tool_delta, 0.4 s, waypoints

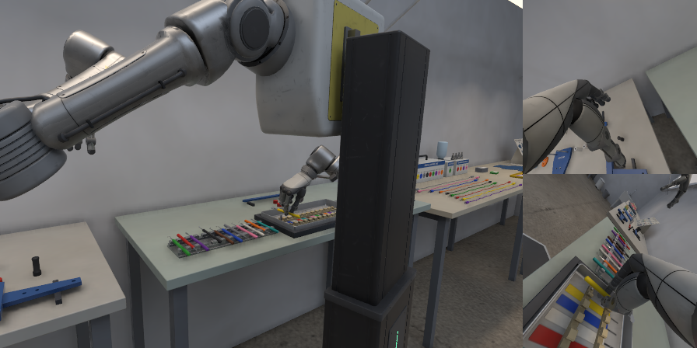R 107 350 1130, -17 97 17, -83 -5 -55, 0, tips 17 39 134, 18 61 136, 7 48 72, -11 45 64. L -437 86 788, 0 100 0, 77 0 -64, 104, tips 9 10 133, 25 -112 135, 6 -113 135, -11 -113 131. Base. Camera 1261, 0 18 98, 100 -2 0

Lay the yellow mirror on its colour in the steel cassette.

R504492522501500501500t501505499i500495498m500499500r500500501 L500499500 B500500500
